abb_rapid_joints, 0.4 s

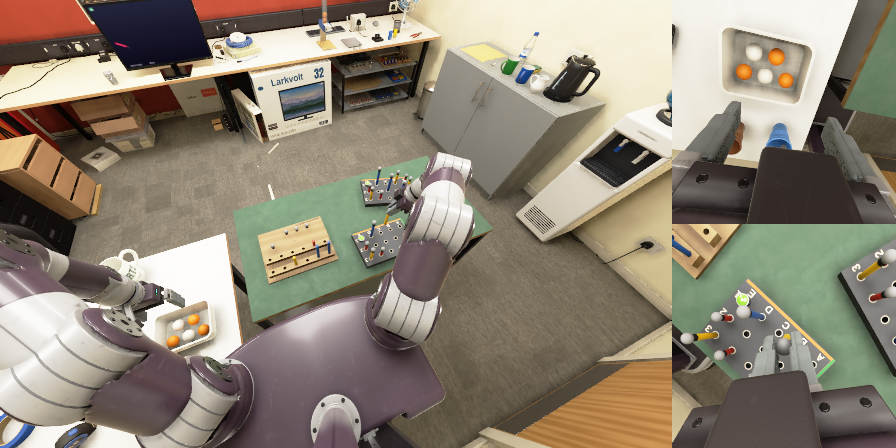R joints 46 48 40 54 36 47 -125, 450 -455 942, 28 34 -90, 78 -62 1, 17. L joints 33 33 21 107 0 19 -33, 360 383 991, 0 0 -100, 0 -100 0, 94. Torso joints 837. Base. Camera 8 -28 1700, 51 -21 -83, -38 -92 0
T_ROB_R: MoveAbsJ [46.3,48.3,39.9,54.0,36.2,47.1,-125.3], vmax, fine, tool0;
T_ROB_R: g_MoveTo 17.1;
T_ROB_L: MoveAbsJ [33.1,32.9,20.9,106.9,0.2,19.3,-33.2], vmax, fine, tool0;
T_ROB_L: g_MoveTo 94.0;
Set_torso [836.9];
Set_base [0.0,0.0,0.0];

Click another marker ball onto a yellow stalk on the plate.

T_ROB_R: MoveAbsJ [49.9,56.9,37.8,48.0,36.4,46.7,-126.2], vmax, fine, tool0;
T_ROB_R: g_MoveTo 0.1;
T_ROB_L: MoveAbsJ [33.1,33.0,20.9,106.9,0.1,19.2,-33.1], vmax, fine, tool0;
Set_base [0.1,0.0,0.0];
